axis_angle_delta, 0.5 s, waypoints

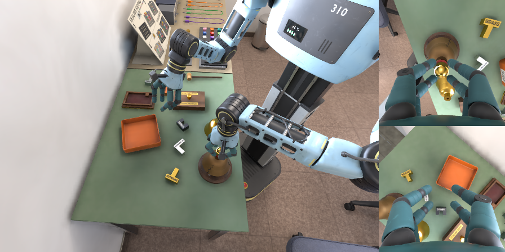R 493 -213 221, 47 3 -88, 6 -100 0, 35, tips 19 -26 131, 19 25 131, -19 25 131, -19 -25 131. L 418 33 153, 0 0 -100, 64 -77 0, 20, tips 19 18 131, 19 -18 131, -19 -18 131, -19 18 131. Base. Camera 690 212 749, -34 -45 -83, -81 59 1

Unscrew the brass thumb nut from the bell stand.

right position: 0.0 0.0 0.0; rotation: 0.21 -0.27 0.94 0.1; gripper: 3.6; thumb: 0.0 0.0 0.0; index: 0.0 0.0 0.0; middle: 0.0 0.0 0.0; ring: 0.0 0.0 0.0
left position: 0.0 0.0 -0.2; rotation: -0.03 -0.09 -1.00 4.2; gripper: 1.3; thumb: 0.0 -0.5 0.0; index: 0.0 0.6 0.0; middle: 0.0 0.6 0.0; ring: 0.0 -0.6 0.0
base: 0.0 0.0 0.0
